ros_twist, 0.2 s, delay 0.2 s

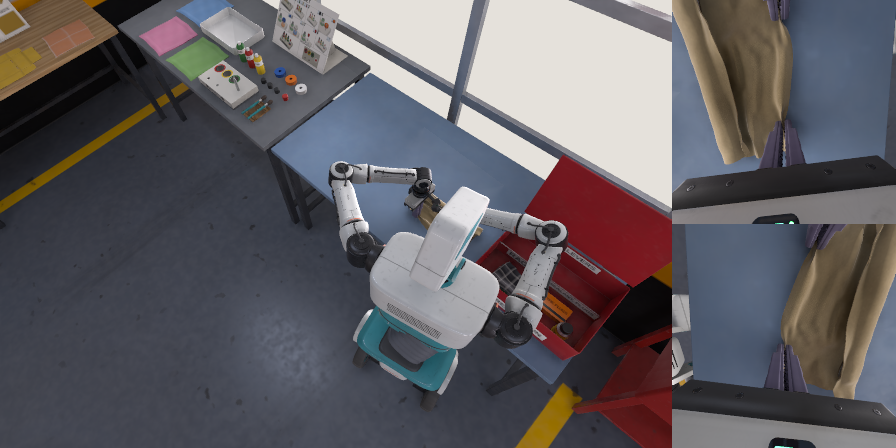R 380 46 13, 0 0 -100, 97 -22 0, 3. L 440 214 13, 0 0 -100, -97 23 0, 6. Base. Camera -399 -61 1489, 37 32 -87, 54 -84 -8

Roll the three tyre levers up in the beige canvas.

right_twist: {linear: {x: 0.011, y: -0.001, z: 0.030}, angular: {x: 0.00, y: 0.00, z: 0.00}}
right_gripper: {position: 0.004}
left_twist: {linear: {x: 0.008, y: -0.001, z: 0.030}, angular: {x: -0.02, y: -0.01, z: 0.00}}
left_gripper: {position: 0.000}
cmd_vel: {linear: {x: 0.000, y: 0.000}, angular: {z: 0.00}}
